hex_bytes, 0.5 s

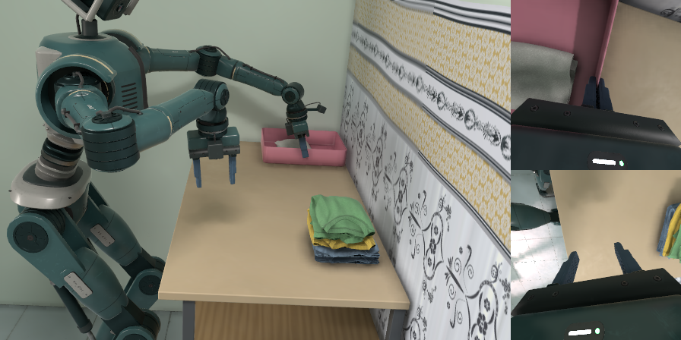R -62 482 1151, 7 99 15, 98 -10 18, 66. L 201 601 1705, 27 96 0, 2 0 -100, 3. Base. Camera 646, 2 37 93, 100 -6 0

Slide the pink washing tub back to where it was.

8008008008008008006767FD7FE80780B812802BA8800800800
